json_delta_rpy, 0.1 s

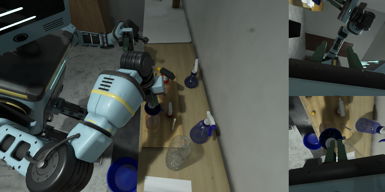R 576 -103 228, 25 0 -97, 97 0 25, 5. L 452 108 295, 0 -100 0, 1 0 100, 52. Base. Camera 571 -426 720, -6 58 -81, 100 3 -5

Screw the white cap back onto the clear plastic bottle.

{"right": {"position": {"x": 0.1, "y": 2.6, "z": 5.5}, "rotation": {"roll": 2.0, "pitch": -0.2, "yaw": 0.0}}}
